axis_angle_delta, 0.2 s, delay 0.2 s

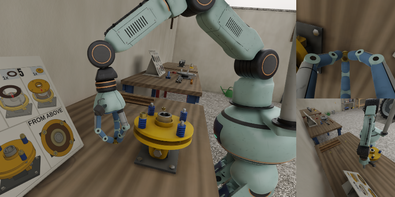R 416 353 865, -24 2 -97, 91 -33 -24, 13, tips 0 -16 145, 12 7 143, -12 7 144. Base. Camera 230 812 1145, 20 -94 -28, -97 -24 11

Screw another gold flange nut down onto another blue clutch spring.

position: 0.4 0.3 0.6; rotation: 0.26 -0.06 0.96 5.7; gripper: 0.0; thumb: 0.0 0.5 -0.3; index: -0.7 -0.4 -0.4; middle: 0.7 -0.4 -0.4
base: 0.0 0.0 0.0
